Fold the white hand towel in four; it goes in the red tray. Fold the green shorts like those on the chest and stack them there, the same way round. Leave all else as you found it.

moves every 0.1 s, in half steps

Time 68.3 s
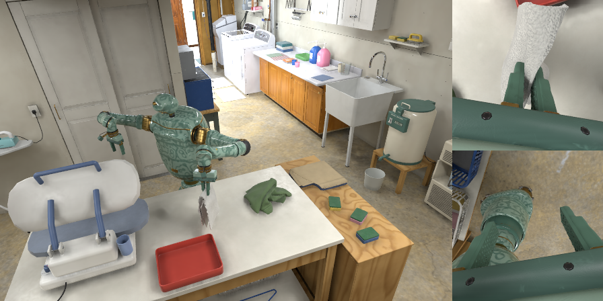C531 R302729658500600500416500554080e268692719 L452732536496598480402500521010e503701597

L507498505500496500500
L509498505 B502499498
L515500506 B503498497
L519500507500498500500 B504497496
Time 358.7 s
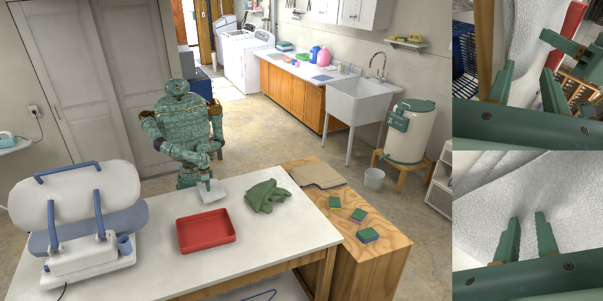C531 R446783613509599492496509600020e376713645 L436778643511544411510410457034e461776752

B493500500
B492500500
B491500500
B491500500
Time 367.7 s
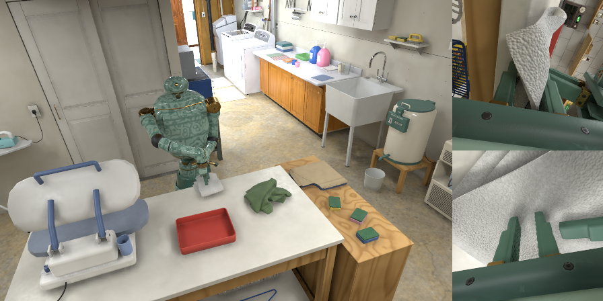C531 R442783629509599492496509600020e371713657 L444786641519526405506403474023e448776763

L502500498498498500500
L503498496
hold
hold
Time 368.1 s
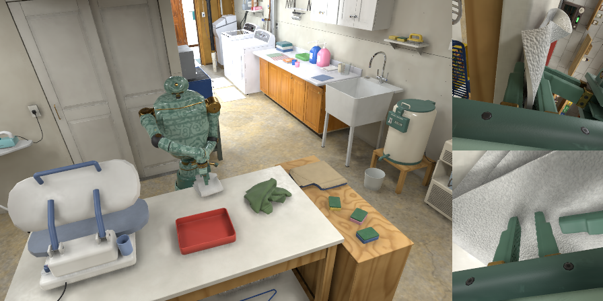C531 R442782629509599492496509600020e371713657 L444787641520526405506403475011e448776763

hold
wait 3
R498486502
R494468499
R489448494
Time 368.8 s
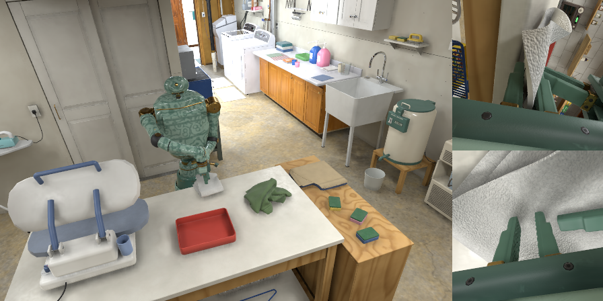C531 R442779629509599492496508600020e370711656 L444786640520525405506403475011e447776763

R481434493500498500500
R466434497502490502500
R450442499503482505500
R439454501505476507500
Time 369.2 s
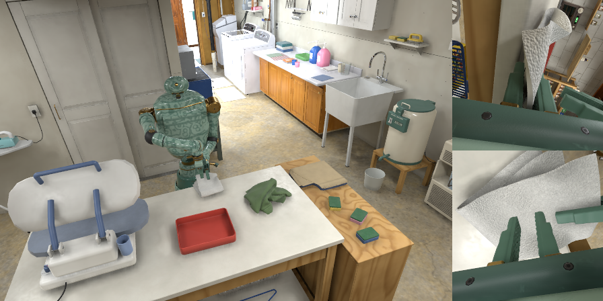C531 R435766628508599493489508599020e362702652 L444786640520525405506403476011e447776763

R437464505505472509500
R436474507505470509500
R436476507505468507500
R437476505505468507500
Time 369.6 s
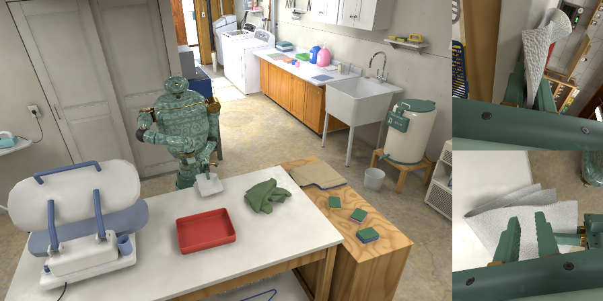C531 R422760629504600497468504595020e350695649 L444786640520525405506403475011e447776763

R438478507505470507500
R436476507503470507500
R432474508503468505500
R430472510504468503500 L500498500
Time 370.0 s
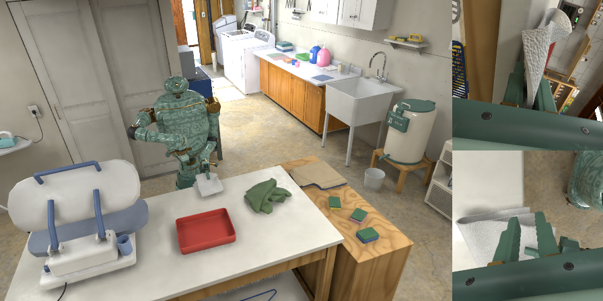C531 R408755630501600499447501585020e338690649 L444786640520525405506403475011e447776763

R430470510502468502500 L500496500
R432470512502468502500 L500490500
R432470512502468502500 L500486500
R432470512500468500500 L500482500
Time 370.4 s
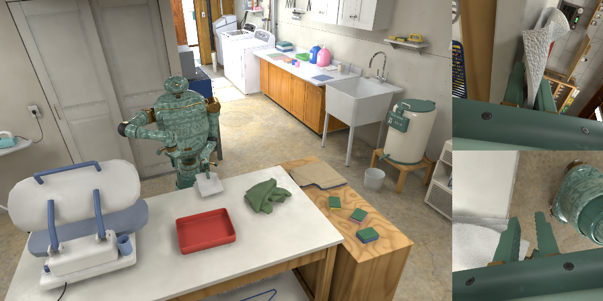C531 R394749633500600500429500570020e324685651 L445785640520525405506403475011e448776762

R431470514500468500500 L500478500500500498500
R433474517502468500500 L500474502e511502495
R433474517502468502500 L500472500e511502493
R435474515502468502500 L502470500
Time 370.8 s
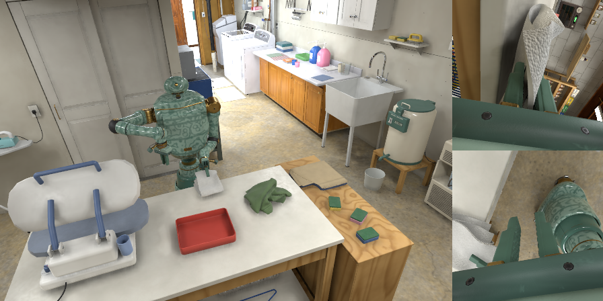C531 R379743636501600500414501552020e310681656 L445780640521525405505403475011e449776761

R435474517502468502500 L502468500
R435476519502468500500 L500466500
R434476521500468500500 L500464500
R434478521500468502500 L502462500
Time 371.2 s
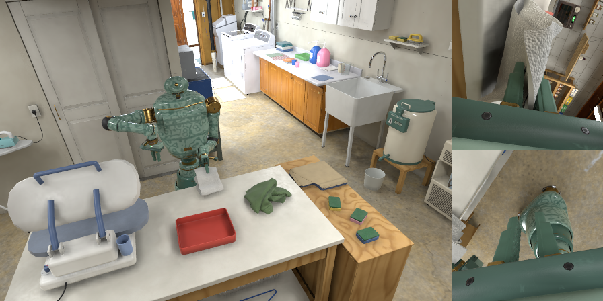C531 R365738640501600500405501530020e297678664 L445773640521525406505403475011e449776760

R439480520502470502500 L502462500
R451482517502476502500 L502468500
R464488511502482500500 L500478500
R481494507502490500500 L500488500
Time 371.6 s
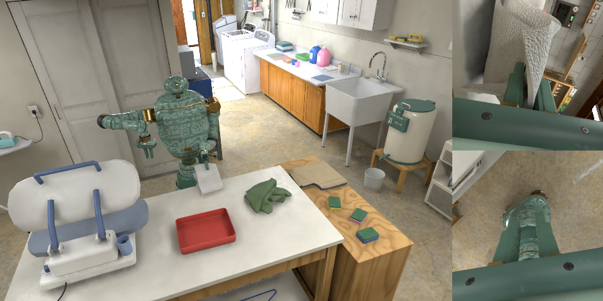C531 R356734643500600500401500514020e288678671 L445767640521525406505403475011e448776758

R493498503
hold
hold
hold
hold
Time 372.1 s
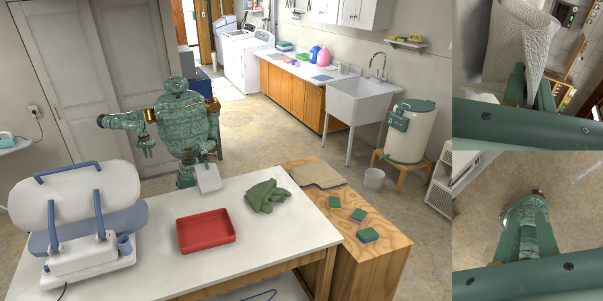C531 R354734644500600501401500511020e287678672 L445766640521525406505403475011e447776758

L502484498502502500500e514502488
L505466495504504501500
L509448491506508501500
L514436490506510501500
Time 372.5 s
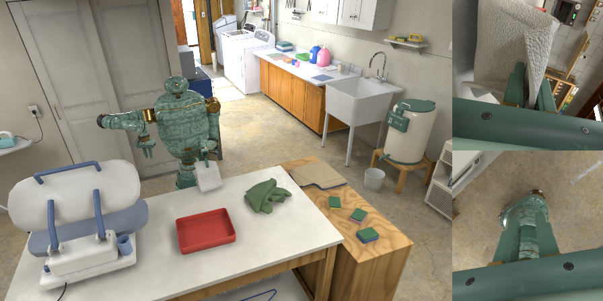C531 R354734644500600501401500511020e287678671 L446761639519527406505404473011e450776753

L516430488508510501500
L518430486508510499500e506492432
L523432483508512499500e513488425
L531436480510516499500e518482420
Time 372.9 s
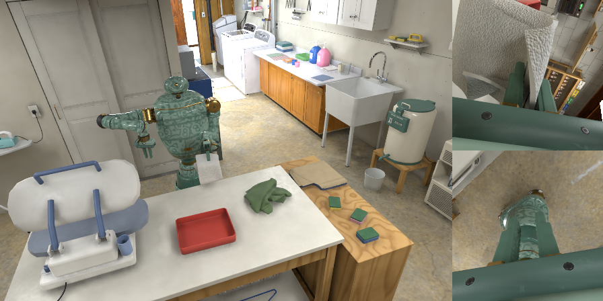C531 R354734644500600501401500511020e287678671 L451745635511533406503406467011e451775740

L538448477512520500500e526478419
L544462472514524500500
L551472471514528500500
L553478471512530498500
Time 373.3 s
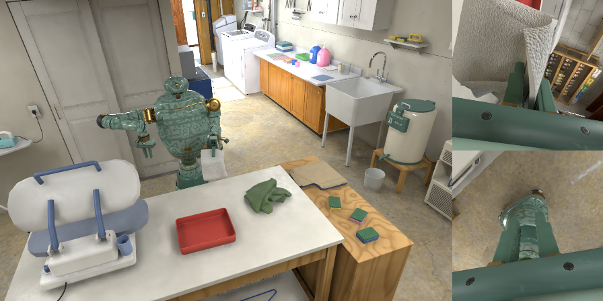C531 R354734643500600501401500511020e287678672 L460736629495541409498409459011e459770724

L554482473508530497500
L554484475508530497500
L554486477508530497500
L554488477507530497500
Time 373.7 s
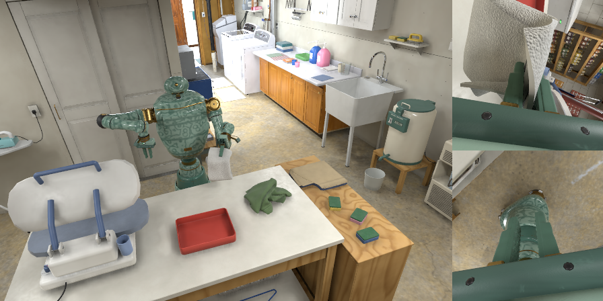C531 R354734644500600501401500511020e287678671 L471733623476547415487412455011e474762715

L556490478505532497500
L555492480505532497500
L553492479505530497500
L555494480505530497500
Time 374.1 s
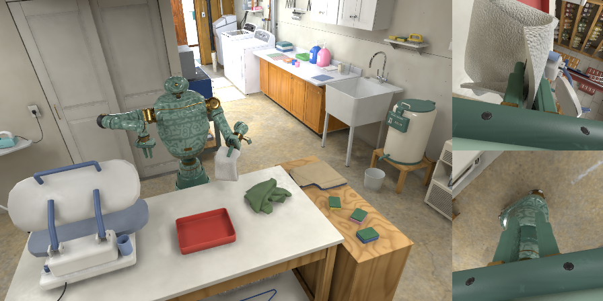C531 R354734644500600501401500511020e287678671 L483732618458550424476413456011e488753709

L555494482503530496500
L557494482503530496500
L557496482503530496500
L555498482501528494500
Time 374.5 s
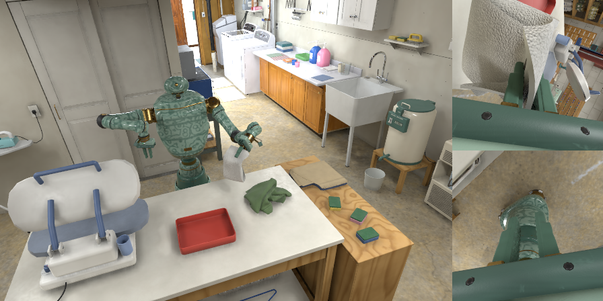C531 R354734644500600501401500511020e287678672 L494731614444551435467414460011e498739703

L546498486501522496500
L534498491501516496500
L517500496501510496500
L504500499
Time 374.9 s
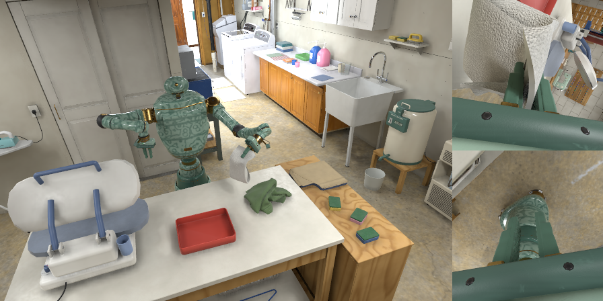C531 R354734643500600501401500511020e287678671 L502731611435552445461415466011e501726698

hold
hold
hold
hold
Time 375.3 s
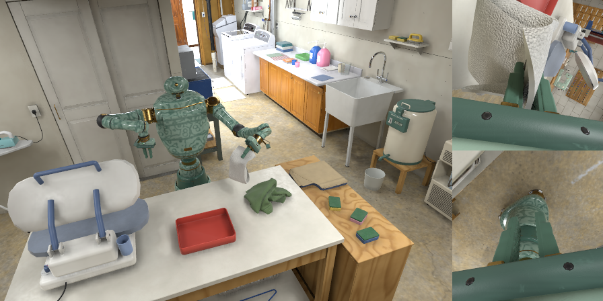C531 R354734644500600501401500511020e287678671 L502731611435553445460415465011e501726698

hold
hold
hold
hold
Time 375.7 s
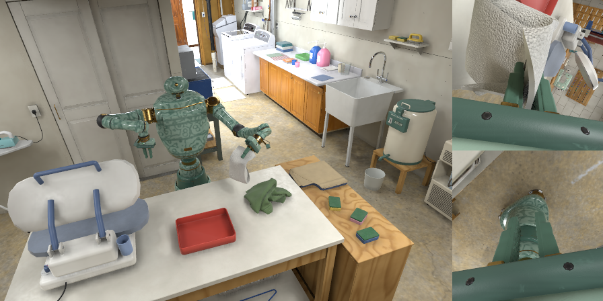C531 R354734644500600501401500511020e287678671 L502731611435553445460415465011e501726698

B502501498
B505501494
B508502491
B510503489
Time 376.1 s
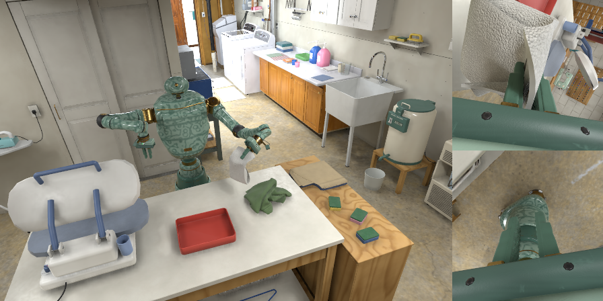C531 R353734643500600501401500512020e287678671 L501731608434553446460415466011e501726695

B512504487
B514504484
B516505481
B519505479
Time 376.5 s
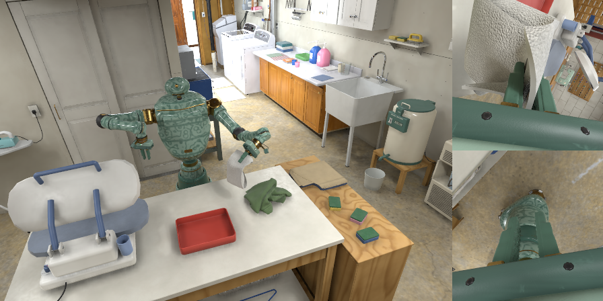C531 R351734639500600501401500517020e286678671 L497731598432553449458415468011e501726685

B521505478
B522506476
B523507474
B525507472
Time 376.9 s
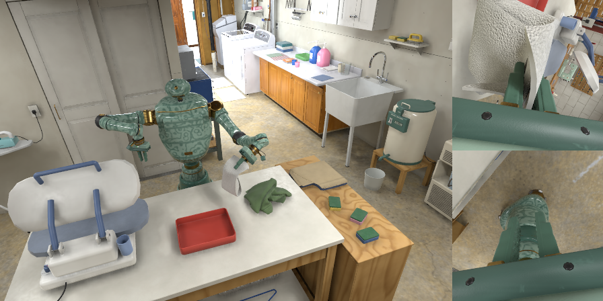C531 R347734634500600501403500524020e285678671 L490731582429553454456415471011e501726669

B526507471
B526507471
B526507470
B527507470
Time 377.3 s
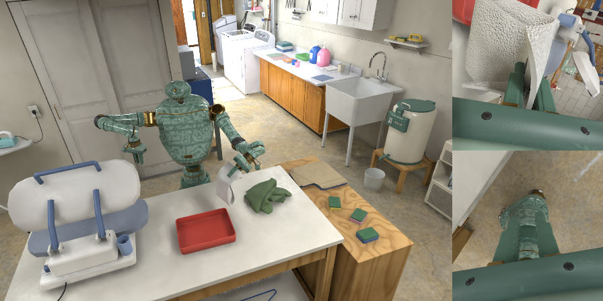C531 R343734628500600501405500532020e283678670 L480731564425553461453415475011e498726650

B527508470
B526508471
B526507471
B526507472
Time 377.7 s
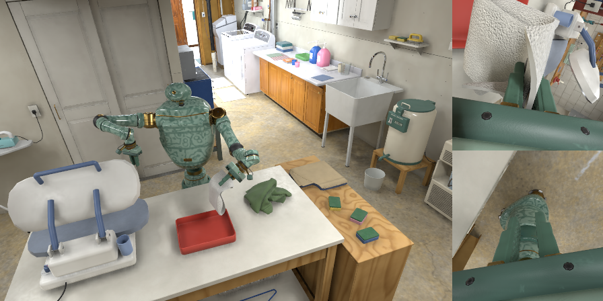C531 R337734623500600501409500540020e282678670 L469731547422553468451415479011e494726631

B525507473
B523506474
B521505476
B520506478
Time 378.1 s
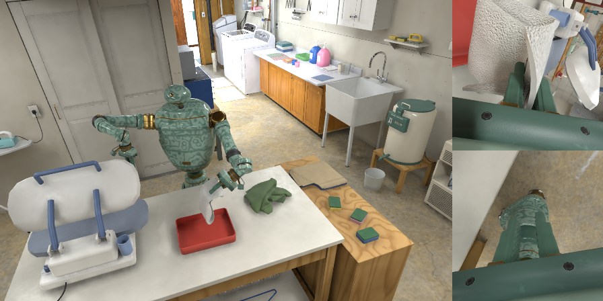C531 R333734619500600501412500547020e280678670 L459731534420553473450415482010e489726614

B518505480
B515504483
B513504485
B512504487
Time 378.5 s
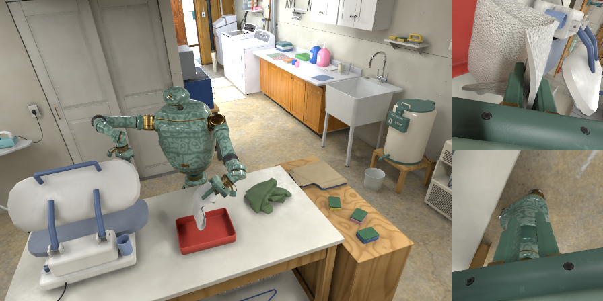C531 R328734616500600501415500552020e280678670 L449731524418553478449415485010e484726603

B509503490
B506502493
B504501496
hold
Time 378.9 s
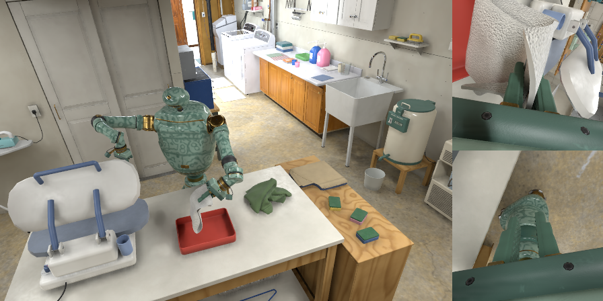C531 R327734615500600501416500554020e279678670 L445731520418553480449415487010e483726598

hold
hold
hold
hold
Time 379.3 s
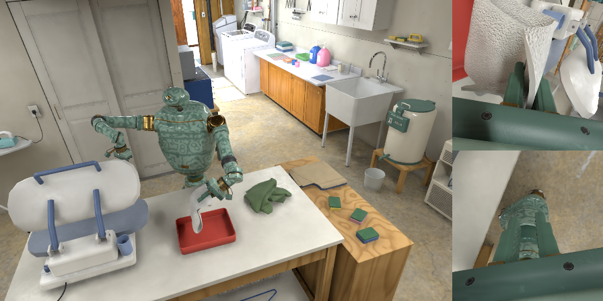C531 R327734615500600500416500554020e279678670 L445731520418553480449415487010e483726598

hold
hold
hold
hold
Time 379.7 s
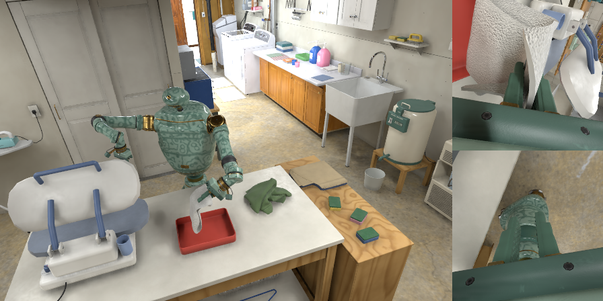C531 R326734615500600500416500554020e279678669 L445731520418553480449415487010e483726598

hold
hold
hold
hold
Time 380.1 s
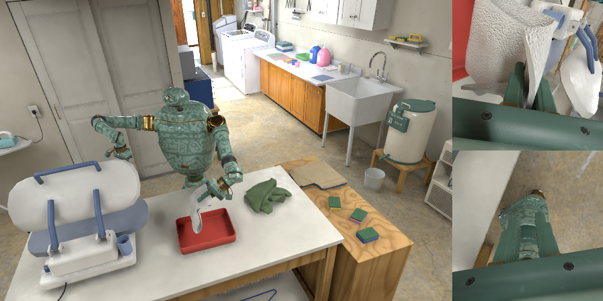C531 R326734615500600500416500554020e279678670 L445731520418553480449415487010e483726598

hold
hold
L493504503
L485510504
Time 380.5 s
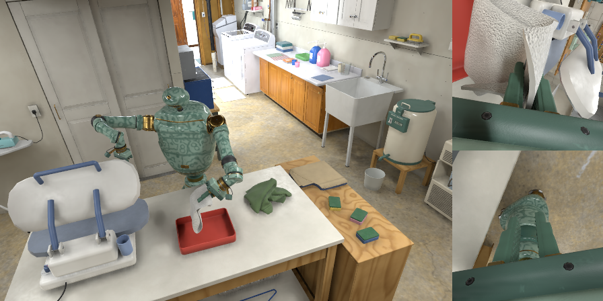C531 R327734615500600500416500554020e279678670 L444731520418553480449415487010e482727598

L475518505
L471524506
L471530506498500498500
L475532508
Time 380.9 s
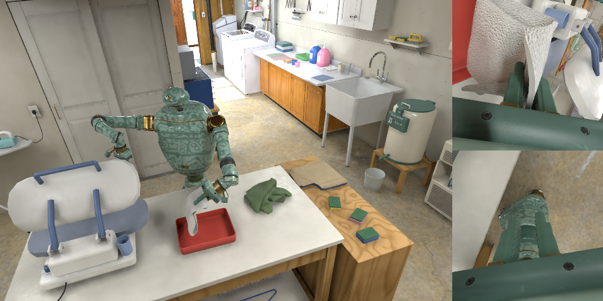C531 R326734615500600500416500554020e279678670 L439737521418553480448415487010e480731600

L479536509499500496500
L485538508
L491540507499502496500
L495542507499502496500
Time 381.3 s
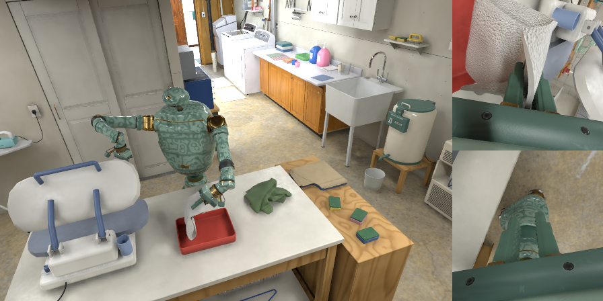C531 R326734615500600500416500554020e279678670 L435745522419555479447417487010e478736602

L505538507501500496500
L515538508501500494500
L523536509499502494500
L525536510501502494500
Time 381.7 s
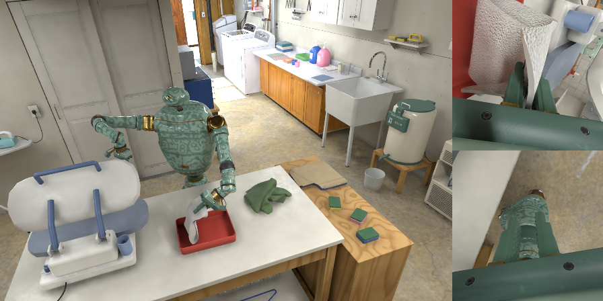C531 R326734615500600500416500554020e279678670 L438753524421558480444418486010e479740604

L529532508501500494500
L531528510501500492500
L535526511501500492500
L535524511501502492500
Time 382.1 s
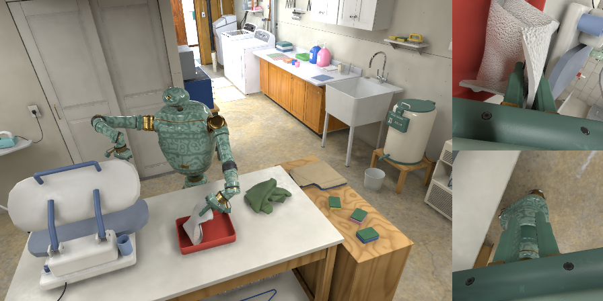C531 R326734615500600500416500554020e279678670 L443759526423560480441420485010e483742607

L537524511501502492500
L539522512501500492500
L537520511501500492500e511508510
L539522512501500490500
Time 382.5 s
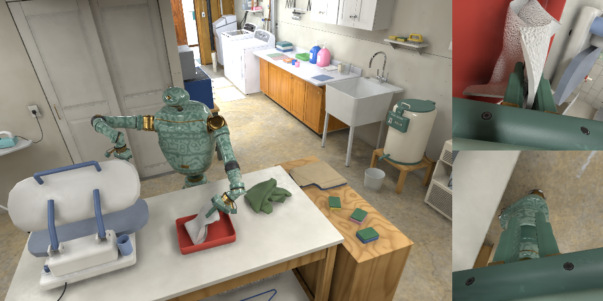C531 R326734615500600500416500554020e279678670 L451764528425564481438423485010e486744609

L539522512503500490500
L539520512503500490500
L531516510501502492500
L523510507501500492500
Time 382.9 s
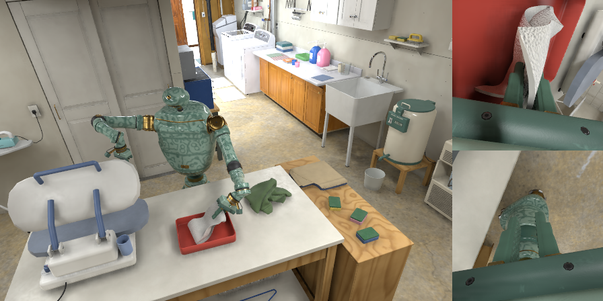C531 R327734615500600500416500554020e279678670 L460769530429568482434427484010e490744610

L512504504
hold
hold
hold
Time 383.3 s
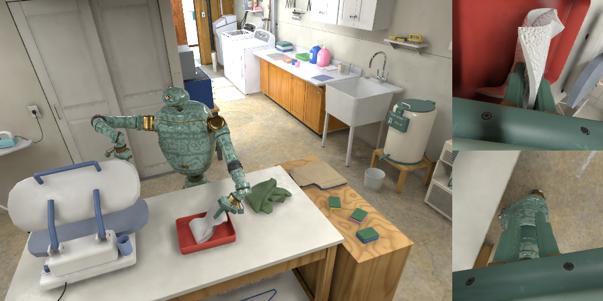C531 R326734615500600500416500554020e279678670 L461770531430570482433428483010e490745611

hold
hold
L498502500501502496500
L497508495501504494500
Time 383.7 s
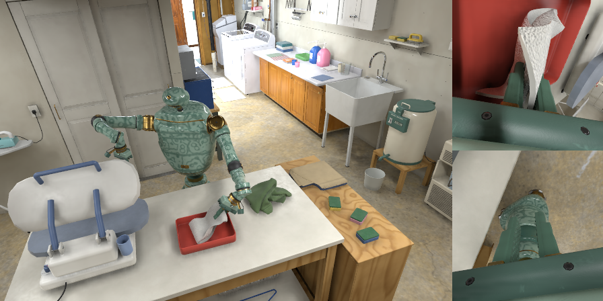C531 R327734615500600500416500554020e279678670 L461770531431570482432428483010e490744610

L493514493501504492500
L491516491501504492500
L489516490501504490500
L489518490501506490500
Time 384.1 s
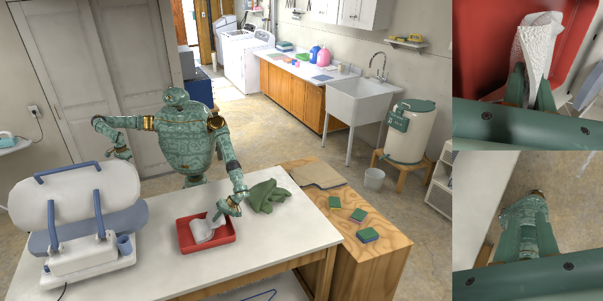C531 R327734615500600500416500554020e279678670 L459773529433573486429432484010e488742608

L489518490501506490500
L487518490502504488500
L487516490502504488500
L487516490502504488500
